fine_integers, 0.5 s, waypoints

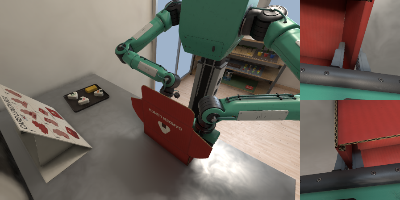R 540 20 42, 50 0 -87, 1 100 0, 9. L 551 254 48, 2 -1 -100, 0 100 -1, 22. Base. Camera 940 350 570, -58 -54 -62, -68 73 0
53965,1957,4236,110,26166,-5,900,55058,25393,4776,62,31247,-229,2187,0,0,0

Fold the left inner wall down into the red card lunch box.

53943,1940,3767,145,26182,5,717,54624,25829,3825,-50,26753,-33,1641,5,5,3
